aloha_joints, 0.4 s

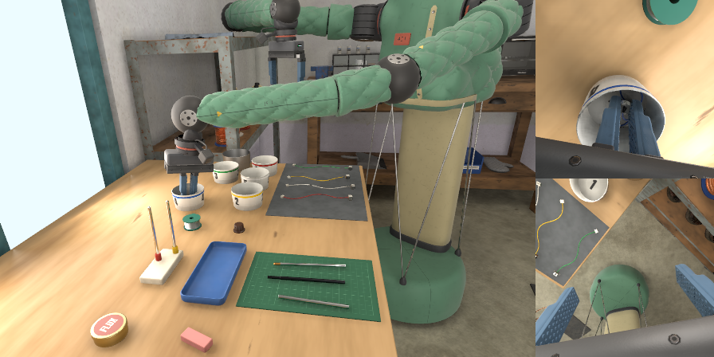R joints 99 53 -95 127 -85 89 -107, 613 -190 258, 0 0 -100, 0 -100 0, 110. L joints 74 -4 -75 35 65 -77 110, 1044 -124 25, 14 -6 -99, 94 -31 16, 11. Torso joints 680. Camera 1422 598 391, -62 -69 -38, -73 68 -4
[1.289, -0.067, -1.301, 0.619, 1.128, -1.343, 1.917, 0.10, 1.723, 0.928, -1.650, 2.212, -1.482, 1.551, -1.862, 1.00, 0.680]

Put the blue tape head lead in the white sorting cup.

[1.290, -0.068, -1.301, 0.619, 1.128, -1.345, 1.917, 0.19, 1.723, 0.928, -1.650, 2.212, -1.482, 1.551, -1.863, 1.00, 0.680]
